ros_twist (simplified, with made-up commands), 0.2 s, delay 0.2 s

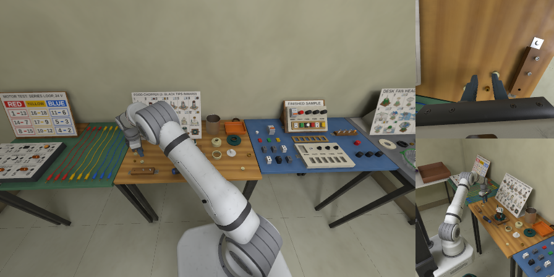R 611 387 56, 0 0 -100, -99 -17 1, 27. Base. Camera 3 133 710, 69 -15 -71, -21 -98 0

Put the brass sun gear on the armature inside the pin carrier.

twist: {linear: {x: -0.011, y: 0.069, z: -0.044}, angular: {x: -0.01, y: -0.01, z: 0.46}}
gripper: {position: 0.027}
cmd_vel: {linear: {x: 0.000, y: 0.000}, angular: {z: 0.00}}
